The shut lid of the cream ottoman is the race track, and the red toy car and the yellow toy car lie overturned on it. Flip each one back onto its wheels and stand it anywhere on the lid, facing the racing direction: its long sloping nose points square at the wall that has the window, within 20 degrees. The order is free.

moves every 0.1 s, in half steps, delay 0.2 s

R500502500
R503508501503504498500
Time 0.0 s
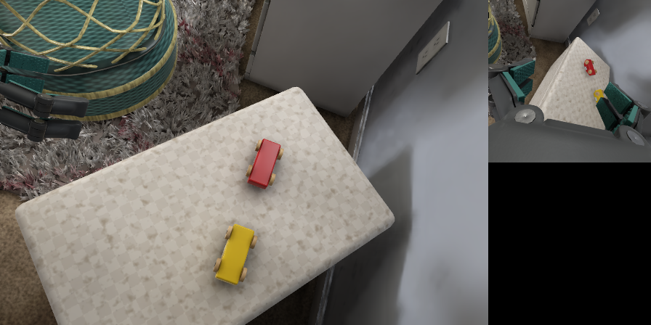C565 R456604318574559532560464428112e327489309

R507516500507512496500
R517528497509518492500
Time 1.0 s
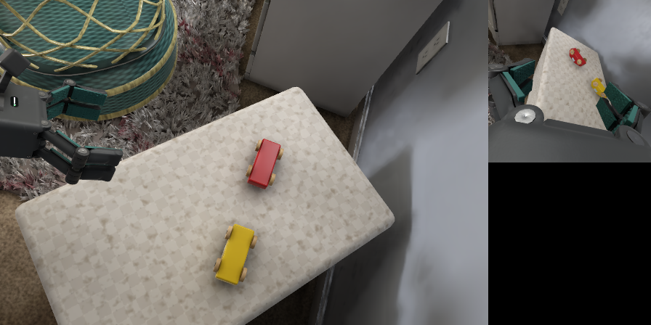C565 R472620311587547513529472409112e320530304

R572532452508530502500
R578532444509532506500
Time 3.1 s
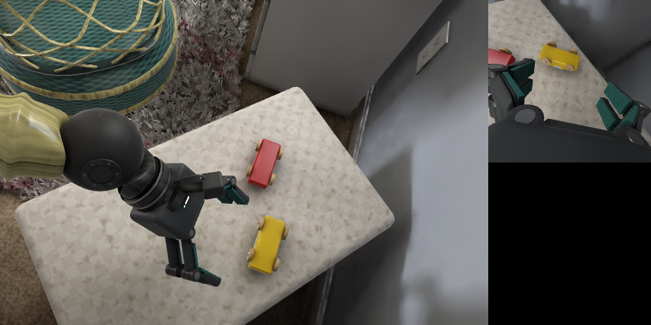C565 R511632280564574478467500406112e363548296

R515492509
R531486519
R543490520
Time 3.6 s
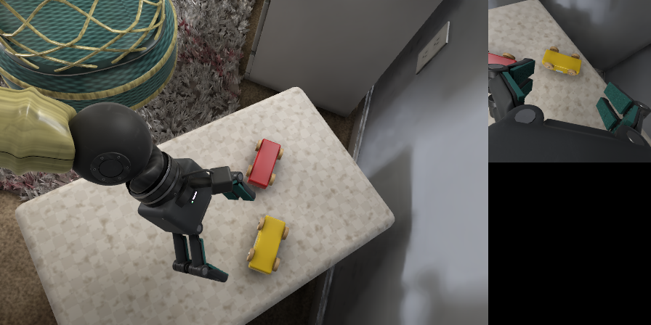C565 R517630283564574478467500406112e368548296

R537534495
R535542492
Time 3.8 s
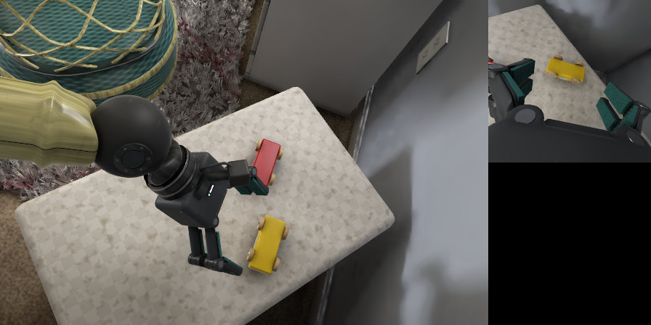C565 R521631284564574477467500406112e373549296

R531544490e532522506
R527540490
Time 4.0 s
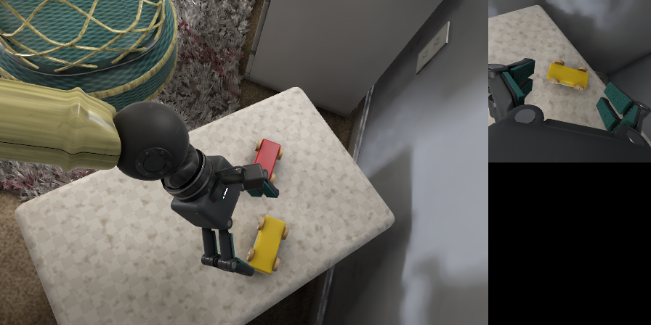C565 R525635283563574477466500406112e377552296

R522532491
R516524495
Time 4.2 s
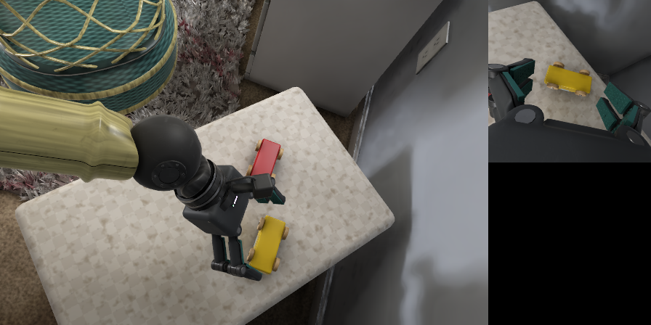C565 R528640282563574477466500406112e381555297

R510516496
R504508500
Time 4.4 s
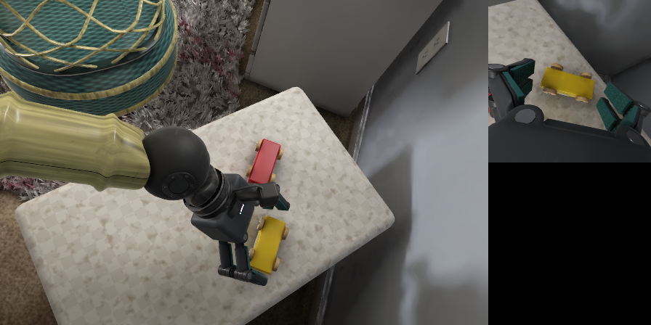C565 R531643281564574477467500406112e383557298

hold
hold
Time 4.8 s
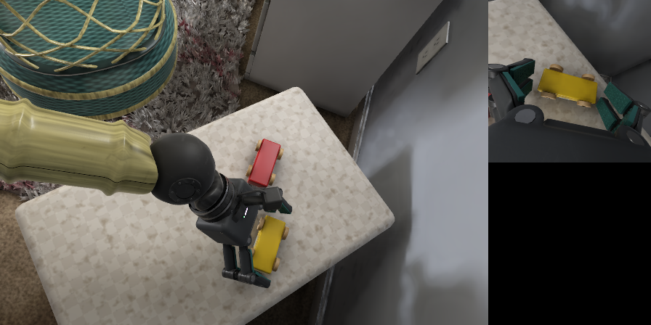C565 R532644281564574477466500406112e384558298

hold
hold
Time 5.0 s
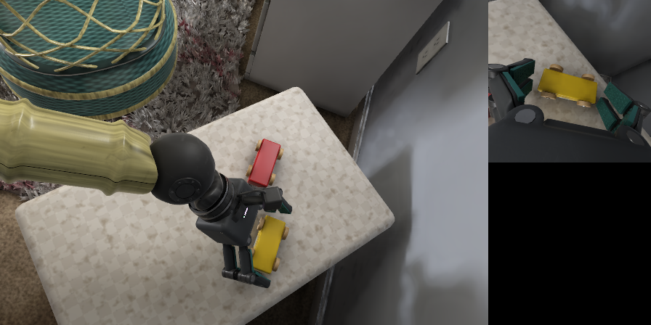C565 R532644281564574477466500406108e384557298

hold
hold
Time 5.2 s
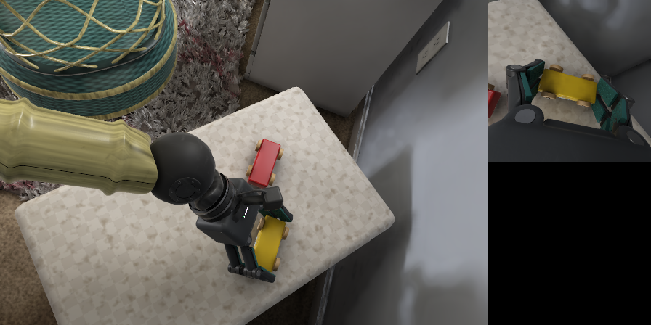C565 R531644281564574477466500406089e384557298

R500502500500500500490
R498496501500500507500
R496488500501500516500
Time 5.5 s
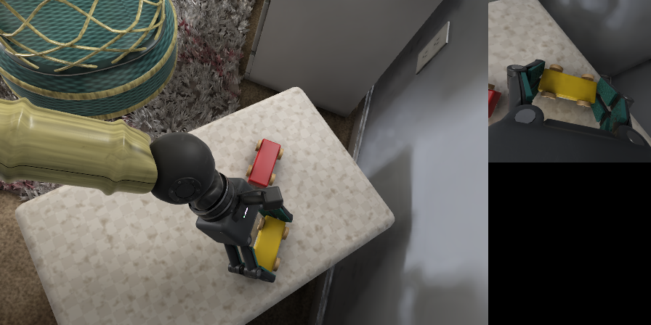C565 R531644281564574477467500406089e384557298

R488484500500498526500
R478484502501498532500
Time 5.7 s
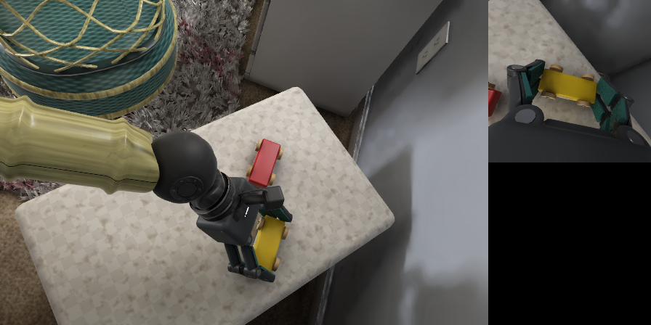C565 R531642281560577477467498406089e386553297

R472484504504498536500
R465488505502498537500
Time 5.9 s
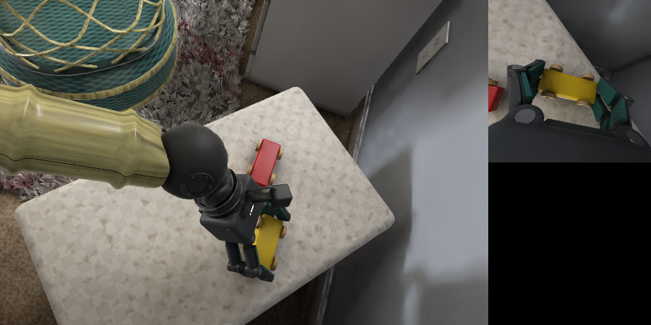C565 R529640281551583478468495405089e389546297

R463490505504498536500
R461494506506496536500
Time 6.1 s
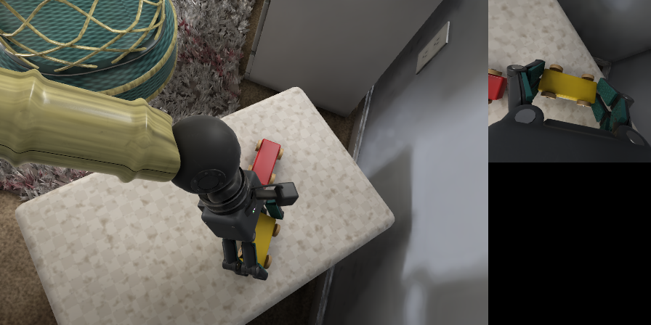C565 R525639282539590479470491405089e392540297

R460496504506496536500
R461500506506496536500
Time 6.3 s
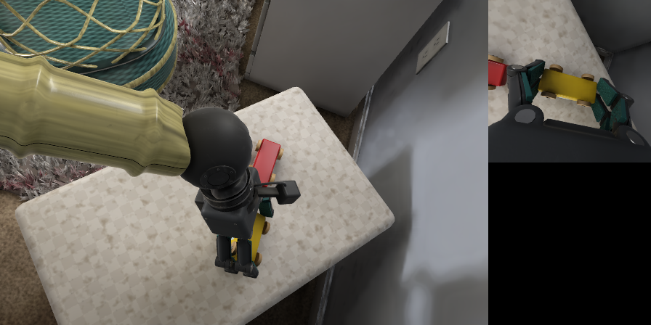C565 R520638282528594481472489405089e395536297

R465500505508496535500
R467502504510496534500
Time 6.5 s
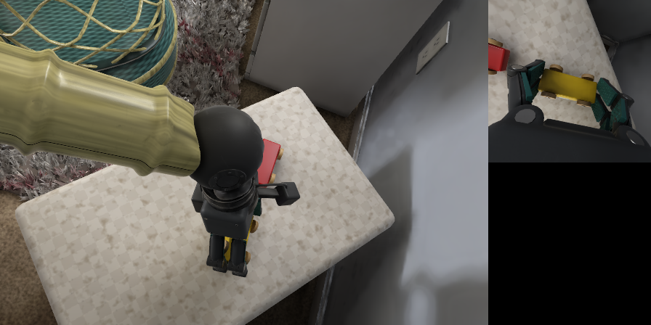C565 R516638283515597484475488404089e398533297

R469506503510494534500
R473508503510494534500
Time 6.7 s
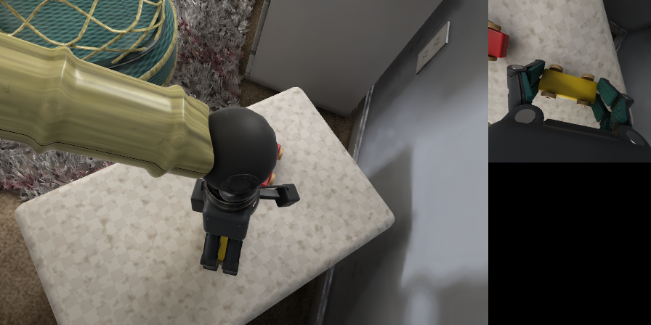C565 R512638283503599488478489403089e402532298

R479508504511494533500
R481510503511492533500
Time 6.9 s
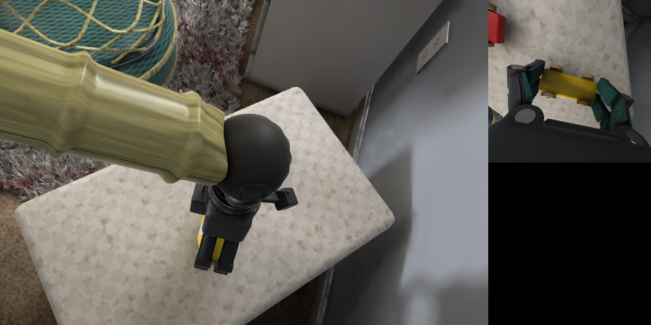C565 R509638284488599492483491402089e406532299

R485514502511490533500
R489516502511490533500
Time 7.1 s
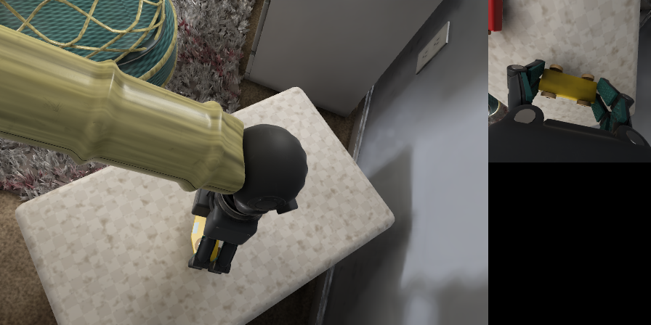C565 R507639284480598496486493401089e411533301

R492516503509490530500
R494516502507492526500
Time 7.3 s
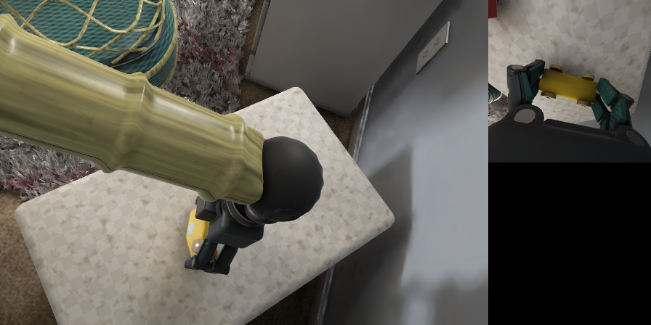C565 R506640284468595499491496401089e418535303

R497514499506494520500
R500514500504494514500
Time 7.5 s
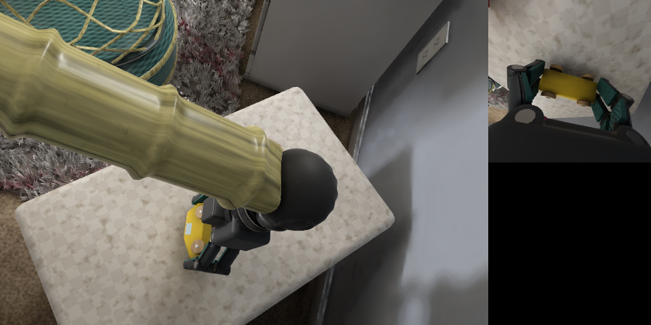C565 R505642284457590501495499400089e423538306

R500512500503496508500
R501510502
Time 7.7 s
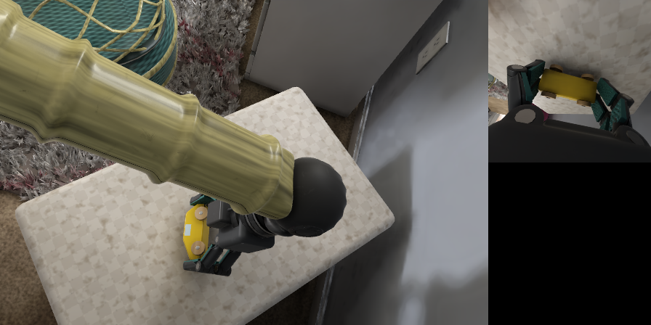C565 R505643284454589502496500400089e427540308

hold
hold
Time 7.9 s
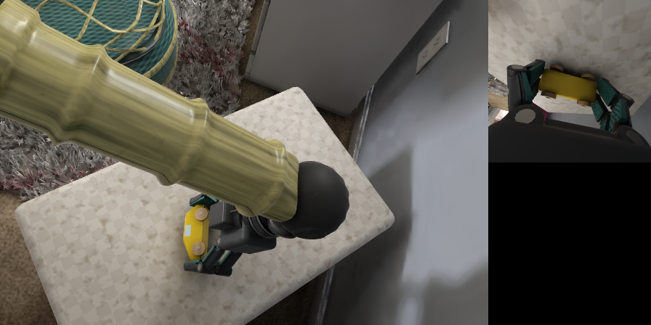C565 R505644284452588502497500400089e428541309

R500506500500500500523
hold
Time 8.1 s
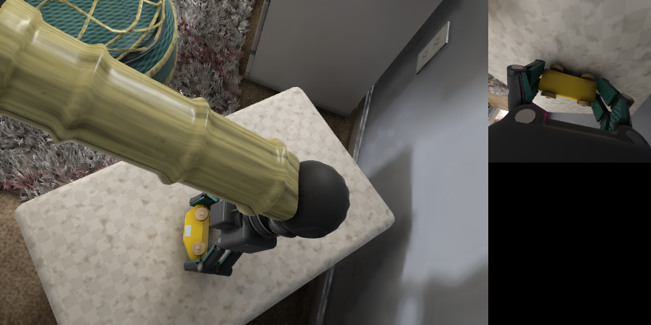C565 R505644284452588501497500400089e428541309

hold
hold
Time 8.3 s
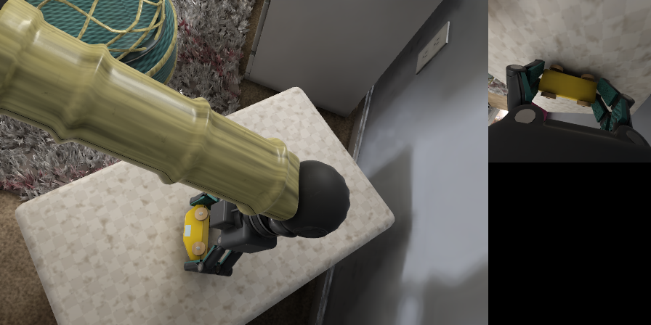C565 R505644284452588501497500400105e428541309

hold
hold
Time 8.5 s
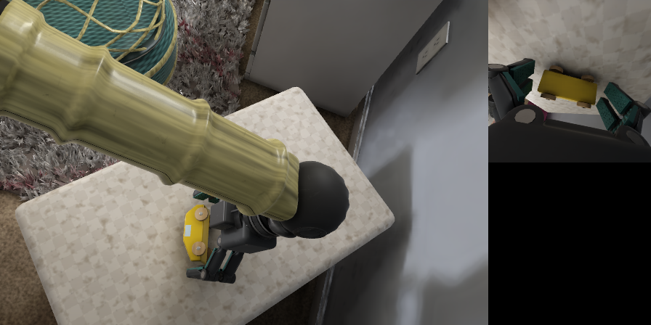C565 R505644284452588501497500400112e428541309

R500500500500500496500
R497500499499500487500
R494500499499500477500
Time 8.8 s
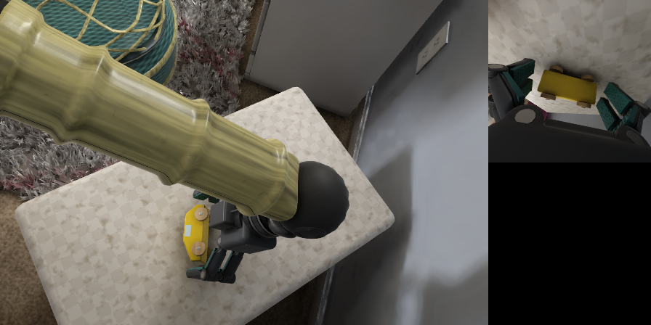C565 R505644284453588501497500400112e427541308

R496500500500500469500
R497498499499500465500
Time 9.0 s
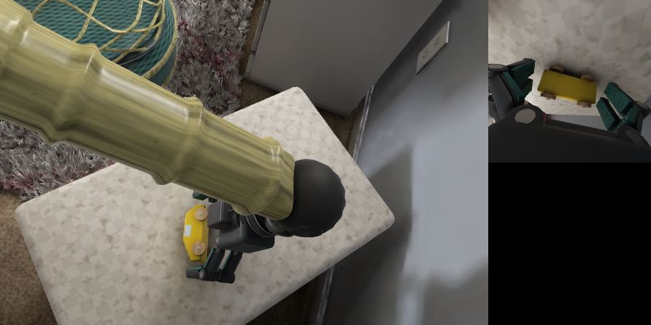C565 R504644284458591501497499400112e422539305

R496498500500500462500e403484467
R496500500500500462500
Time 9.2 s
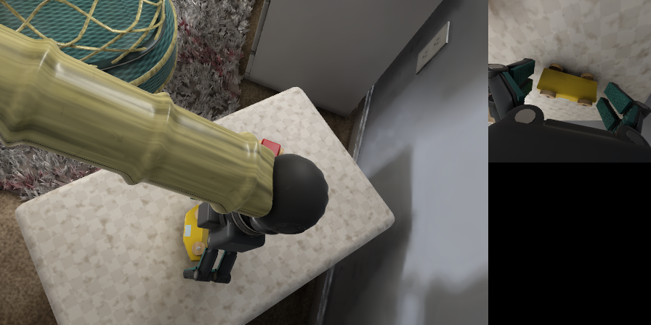C565 R504644284470595500497499400112e413537302

R496502500500500462500
R496500500500500462500
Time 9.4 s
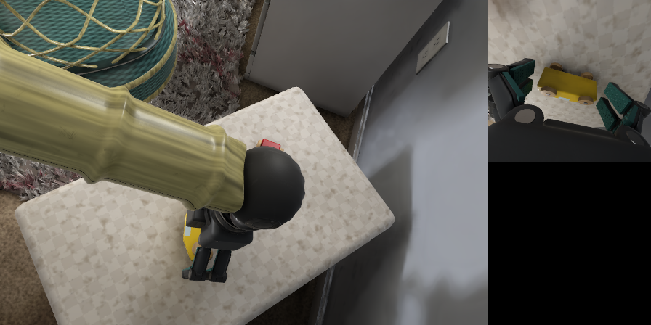C565 R504643284483599500497499400112e403537299

R493500500500500462500
R496502500500500462500
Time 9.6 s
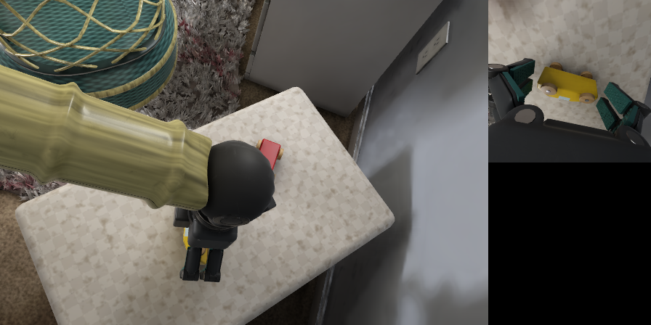C565 R503643284501600499497499400112e394537297

R496502500500500462500
R496502500500498462500
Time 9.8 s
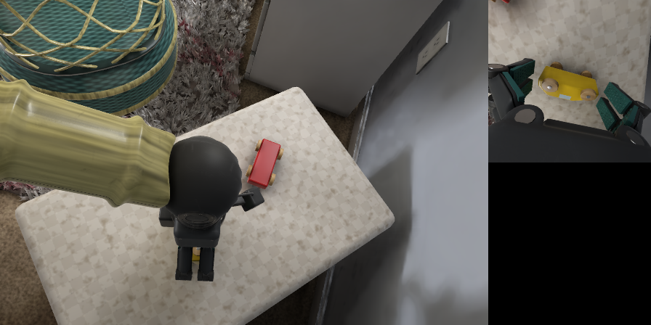C565 R502643284514599499497499400112e385539296

R494502499500498462500
R493504500500500462500
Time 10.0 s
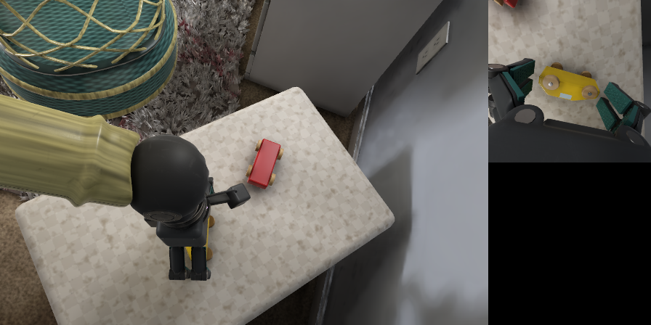C565 R502643284525597499497499400112e376541295

R496504500500500462500
R496504500500500462500
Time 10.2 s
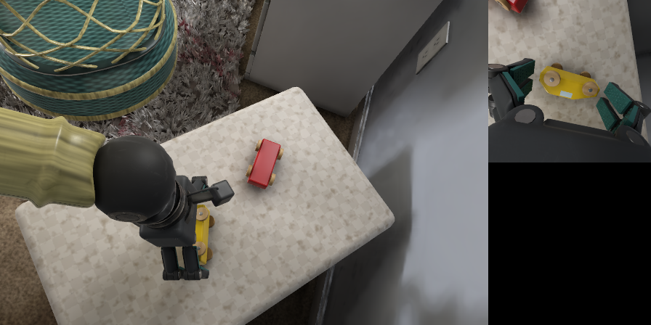C565 R501643284538593499497499400112e368544295

R493506500500500462500
R493504500499498465500e435538513
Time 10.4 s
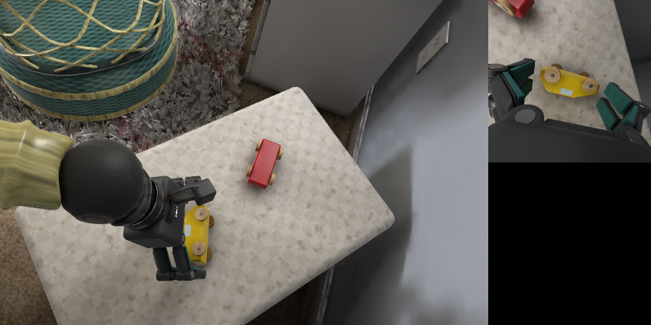C565 R501643284550586498497500400112e361548296

R496504500500498467500
R497504499501500471500
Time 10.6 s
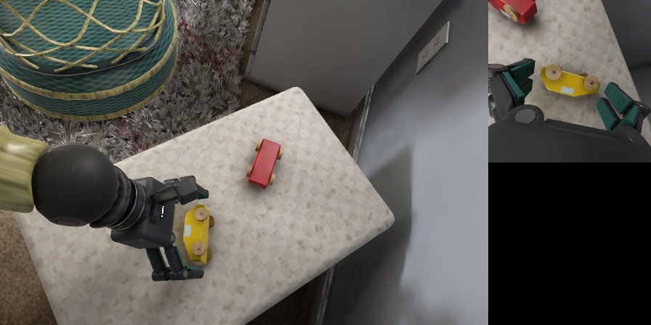C565 R500643284564577498498500400112e354553297

R496504500499500479500
R498504501499500487500
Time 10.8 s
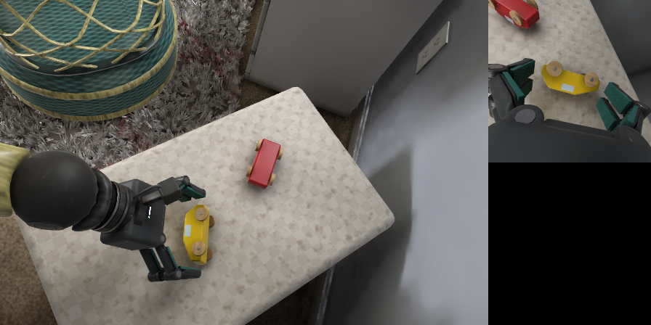C565 R500643284572569499498500400112e349557299

hold
hold
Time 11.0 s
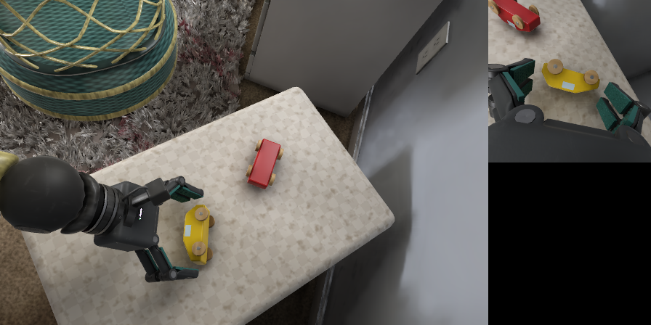C565 R500643284575566498498500400112e347559300

R500502500
hold
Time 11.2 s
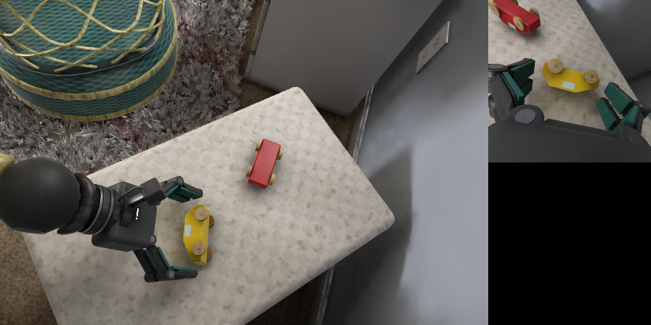C565 R499644284576565498498500400112e347559300

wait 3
R503504501
hold
R500502500
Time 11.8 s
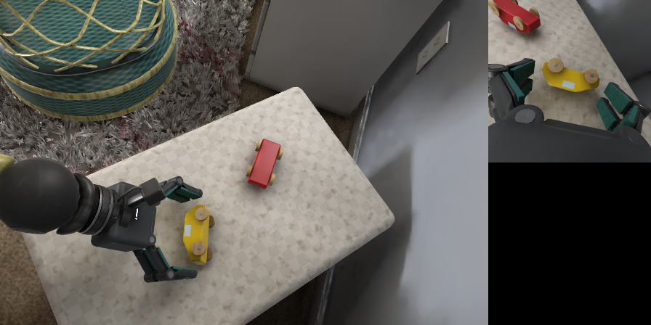C565 R500644284576565498498500400112e347559300

hold
R500502500
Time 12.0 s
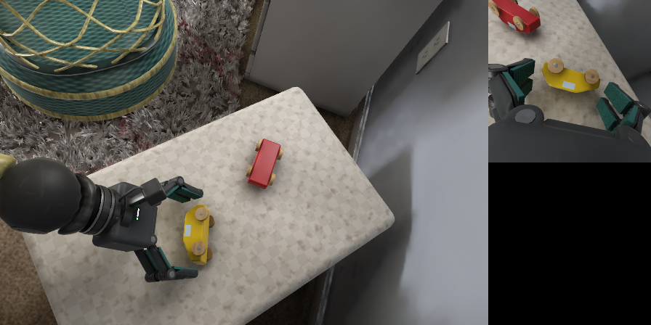C565 R500644284576565498498500400112e347559300

R506504501500502500500
R511506502500502500466
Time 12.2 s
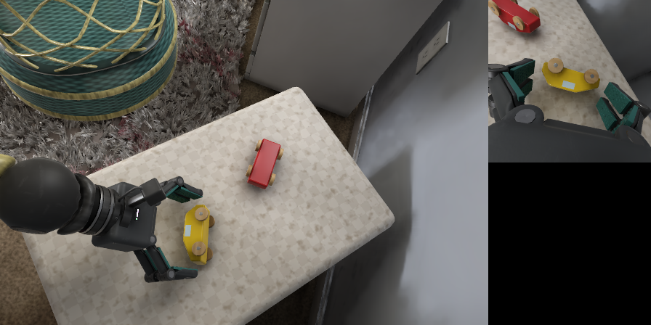C565 R500644284576565498498500400112e347559300

hold
hold
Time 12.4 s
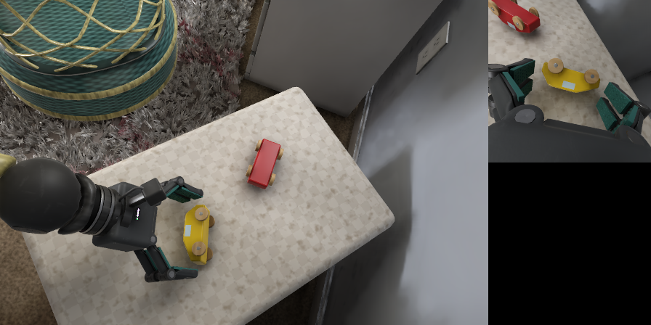C565 R500644284576565498497500400112e348560300

hold
hold
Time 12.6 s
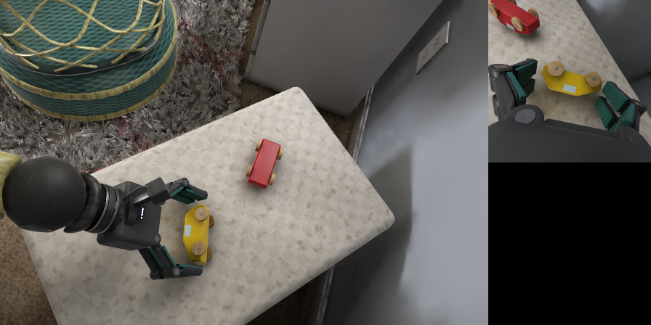C565 R501644285576565498497500400090e348560300

hold
R502504499498500501490
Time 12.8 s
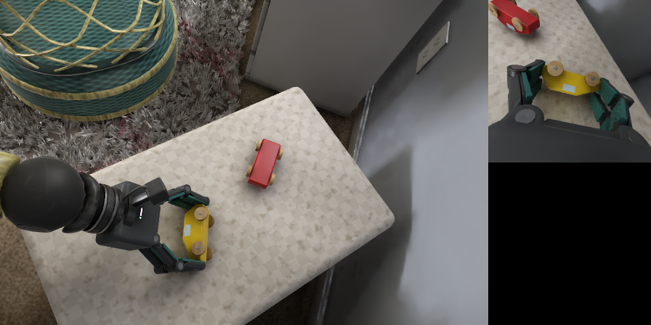C565 R501644285576565498497500400089e348560300

R502500499494498506500
R500494500490492511500
R498488501486488519500
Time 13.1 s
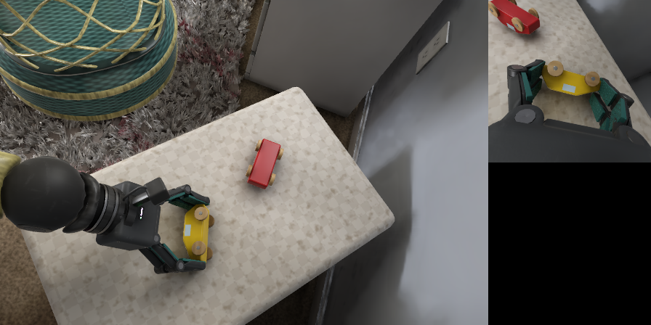C565 R501644285575566497498498400089e349559299

R498484501482486523500
R498484501478484526500
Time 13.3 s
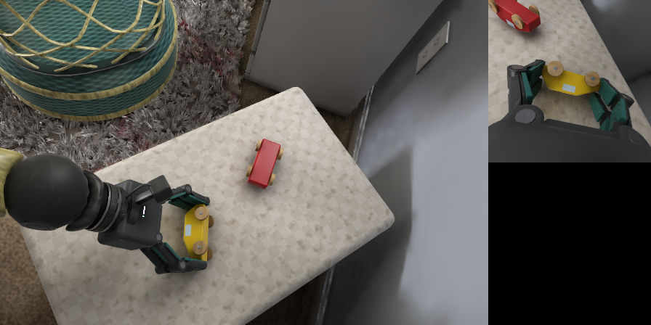C565 R501643285571571497503493400089e351555298

R497486499478484526500
R496486498477486524500e527448490
